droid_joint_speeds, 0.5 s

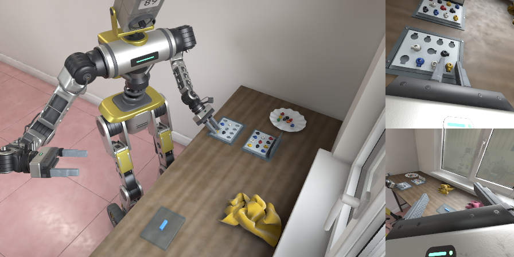R joints -10 37 47 103 -57 89 -81, 355 -376 1095, 54 84 -7, 80 -48 36, 110. L joints -59 19 -4 122 -55 -32 -97, 210 318 765, 74 29 -61, 37 -93 1, 26. Torso joints 455. Base. Camera 1053 -510 1821, -58 47 -67, 60 80 4

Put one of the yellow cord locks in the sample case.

[0.00, 0.00, 0.00, 0.00, 0.00, 0.00, 0.00, 0.00, 0.01, 0.00, -0.01, 0.00, -0.01, -0.01, -0.01, 0.81, 0.000, 0.000, 0.000, 0.000]
